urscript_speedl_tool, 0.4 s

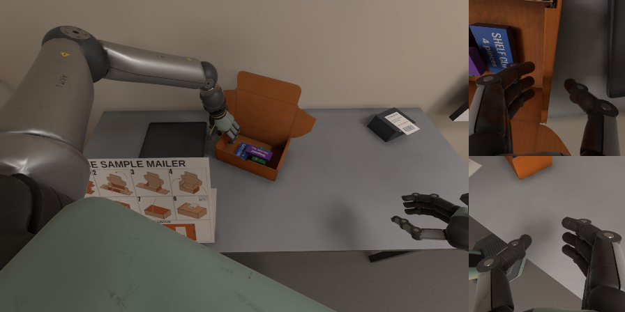R 443 512 182, -46 67 58, 79 0 62, 44, tips 0 -31 145, 23 30 147, 0 30 146, -23 30 146. L -34 632 556, 16 97 16, -90 7 44, 43, tips 0 35 145, 23 -25 147, 0 -26 147, -23 -25 147. Base. Head 24 54. Camera 690, 0 81 58, 100 0 0

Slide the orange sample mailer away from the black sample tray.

speedl(in_tool([0.000, 0.000, 0.000, 0.00, 0.00, 0.00]), a=5) # right
rq_move(165) # right
set_thumb([0.000, 0.000, 0.000]) # right
set_index([0.000, 0.000, 0.000]) # right
set_middle([0.000, 0.000, 0.000]) # right
set_ring([0.000, 0.000, 0.000]) # right
speedl(in_tool([0.001, 0.001, 0.003, 0.00, 0.00, 0.00]), a=5) # left
rq_move(197) # left
set_thumb([0.000, -0.010, 0.000]) # left
set_index([0.000, 0.012, -0.001]) # left
set_middle([0.000, 0.012, -0.001]) # left
set_ring([0.000, 0.017, 0.000]) # left
set_base([0.000, 0.000, 0.000])
set_head([0.00, 0.00])
